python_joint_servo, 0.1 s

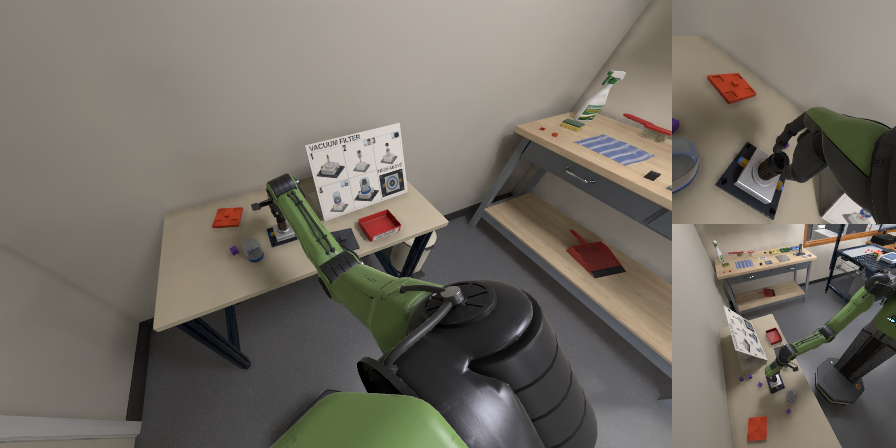R joints 39 8 69 -71 10, 687 -242 953, 0 0 -100, 97 -23 0, 2, tips 1 34 124, 28 59 125, 7 44 71, -10 41 62. Torso joints 791. Head -38 48. Camera 112 -48 1544, 53 -41 -74, -62 -79 0
arm.servo_j([0.675, 0.136, 1.203, -1.241, 0.177])
arm.gripper.move(0.002)
arm.move_thumb(0.001, 0.034, 0.124)
arm.move_index(0.028, 0.059, 0.125)
arm.move_middle(0.007, 0.044, 0.071)
arm.move_ring(-0.010, 0.041, 0.062)
torso.move(0.791)
head.move(-0.664, 0.838)

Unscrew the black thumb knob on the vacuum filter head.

arm.servo_j([0.675, 0.136, 1.200, -1.240, 0.176])
arm.gripper.move(0.004)
arm.move_thumb(-0.004, 0.032, 0.124)
arm.move_index(0.032, 0.061, 0.125)
head.move(-0.661, 0.838)
